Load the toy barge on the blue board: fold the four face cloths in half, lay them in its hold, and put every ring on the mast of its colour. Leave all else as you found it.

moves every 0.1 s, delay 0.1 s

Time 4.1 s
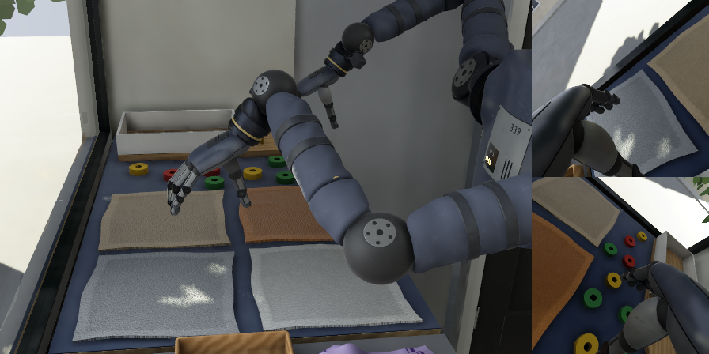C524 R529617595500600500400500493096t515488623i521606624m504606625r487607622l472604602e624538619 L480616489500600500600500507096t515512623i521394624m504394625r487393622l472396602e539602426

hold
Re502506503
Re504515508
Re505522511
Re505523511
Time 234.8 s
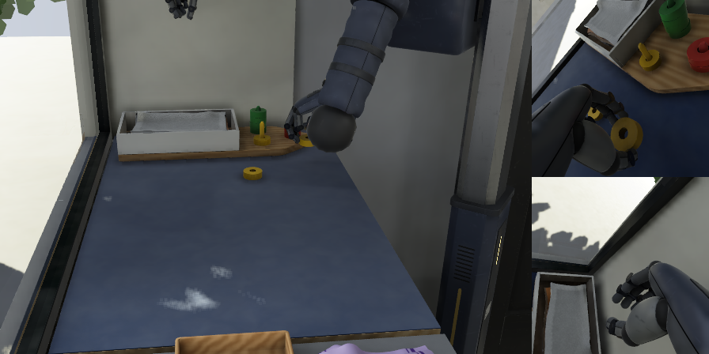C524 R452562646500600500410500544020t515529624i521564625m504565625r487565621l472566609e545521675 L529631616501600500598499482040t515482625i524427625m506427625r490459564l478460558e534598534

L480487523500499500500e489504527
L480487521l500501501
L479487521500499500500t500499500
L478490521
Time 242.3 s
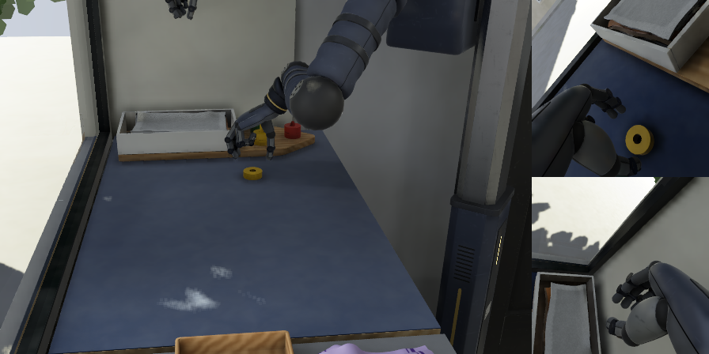C524 R452562646500600500410500544020t515529624i521564625m504565625r487565621l472566609e545521675 L496636599500600500598500480064t515493625i524414625m507413626r490459566l479461560e525579513

hold
L500504500
L500509500
L500513500
L500515500
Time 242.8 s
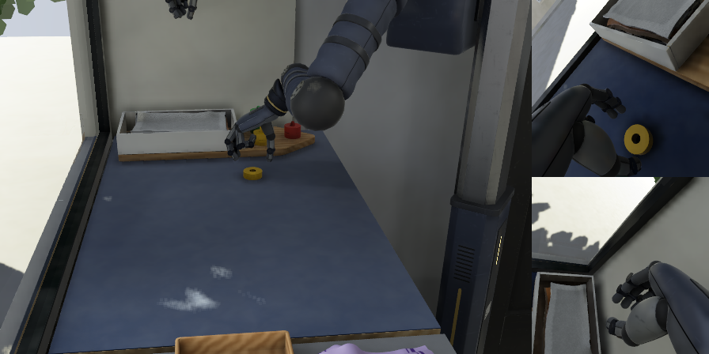C524 R452562646500600500410500544020t515529624i521564625m504565625r487565621l472566609e545521675 L496638599500600500598500481064t515493625i524414625m507413626r490459566l479461560e525580513

L500515500
L501515500
L501513500
L501511500
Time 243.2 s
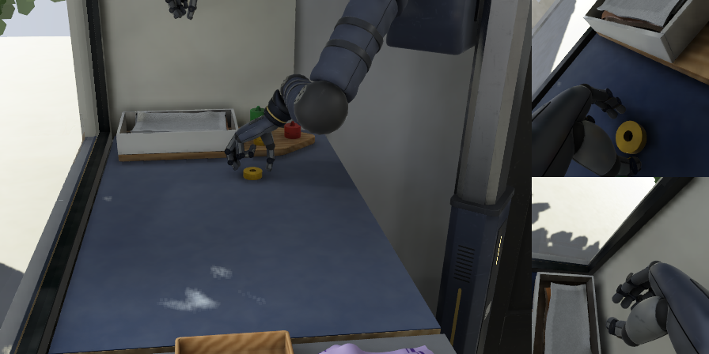C524 R452562646500600500410500544020t515529624i521564625m504565625r487565621l472566609e545521675 L496644599500600500598500481064t515493625i524414625m507413626r490459566l479461560e527582514

L500506499
hold
hold
hold
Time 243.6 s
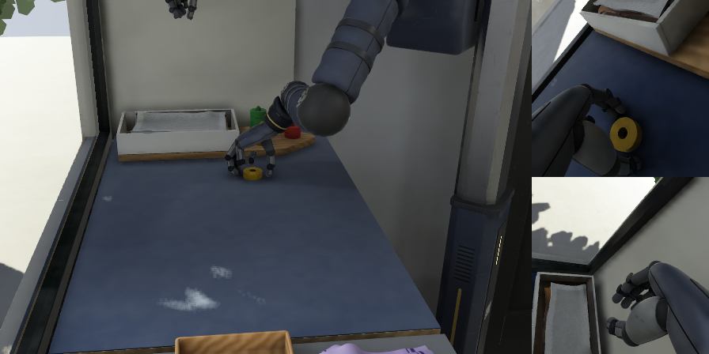C524 R452562646500600500410500544020t515529624i521564625m504565625r487565621l472566609e545521675 L496648599500600500598500481064t515493625i524414625m507413626r490459566l479461560e528583514

Lt500493500i500508500m500509500
Lt500489500i500512500m500512500
Lt500490500m500507500
Lt500497500m500505500
Lt500497500
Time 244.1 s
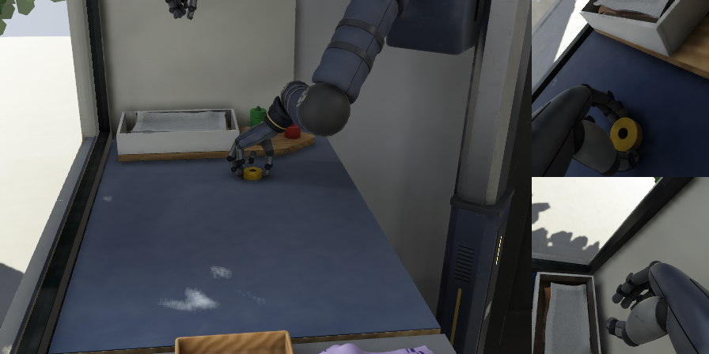C524 R452562646500600500410500544020t515529624i521564625m504565625r487565621l472566609e545521675 L496647599500600500598500481044t515484625i524425625m507423626r490459566l479461560e528583514

Lt500498499i499502500m500503499
Lt501492498i499504499m499505498r500500498l500500498
Lt501489498i499507499m499506498r500500497
Lt500492499i500506499m500505499r500500497l501500497
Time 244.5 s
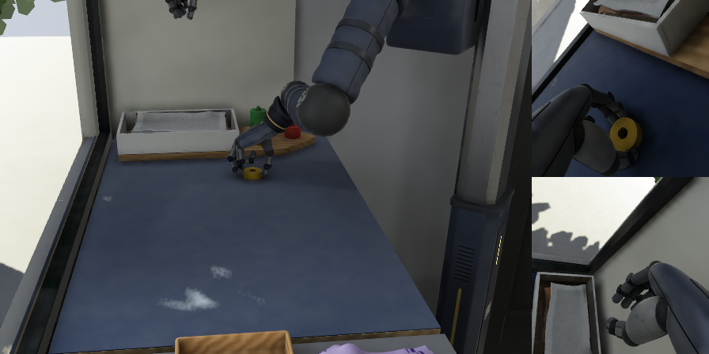C524 R452562646500600500410500544020t515529624i521564625m504565625r487565621l472566609e545521675 L496647599500600500598500481040t515482624i524426625m507426625r490459566l479461559e528583514

Lt500494499i500505499m500504499r500500497
Lt500495500i500503500m500502500r500500497l501499497
Lt500497500i500502500m500501500r500500497
Lt500498500i500501500r500499498l500499499
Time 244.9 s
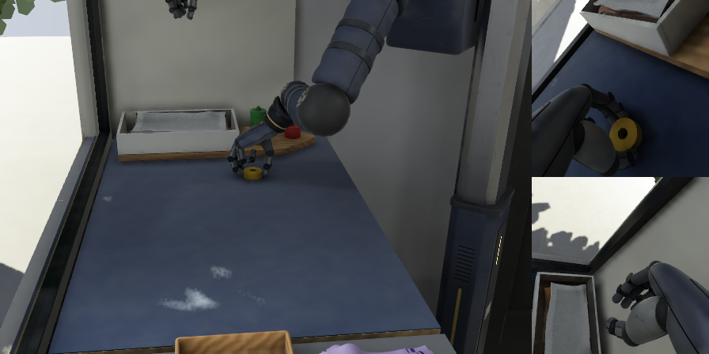C524 R452562646500600500410500544020t515529624i521564625m504565625r487565621l472566609e545521675 L496647599500600500598500481038t515481624i524428625m506428625r490459561l479461556e528583514

L500497500t500499500m500501500r500499500
L500492500r500500502l500500502e495496499
L500486500t500499500r500501503
L501480500l500501502
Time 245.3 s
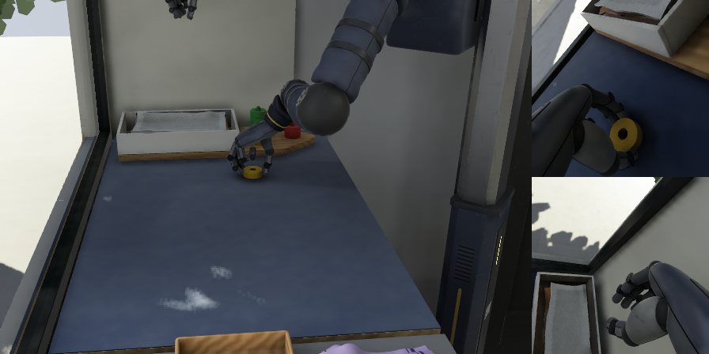C524 R452562646500600500410500544020t515529624i521564625m504565625r487565621l472566609e545521675 L496646599500600500598500480040t515482624i524428625m506427625r490459561l479460555e527582514

L501476503t500499500i500501500r500500502
L501474508500499500500l500500502
L503475517m500500499
L503477526r500500501
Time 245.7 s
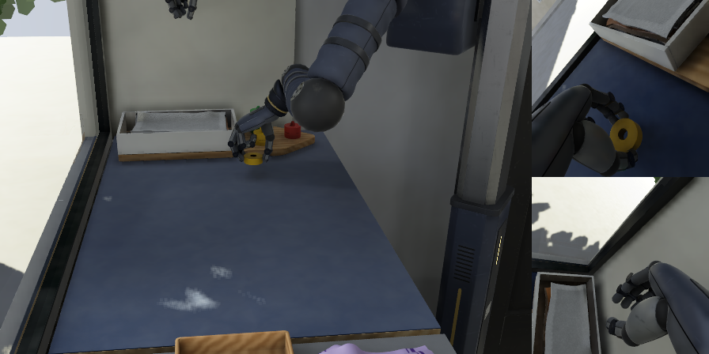C524 R452562646500600500410500544020t515529624i521564625m504565625r487565621l472566609e545521675 L496637600500600500598500481040t515483625i524428625m506427625r490459564l479461557e525580514

L504480531500499500500t500499500
L504483532m500500501e492519536
L504486532499499500500
L504488532499499500500t501497500m500501500
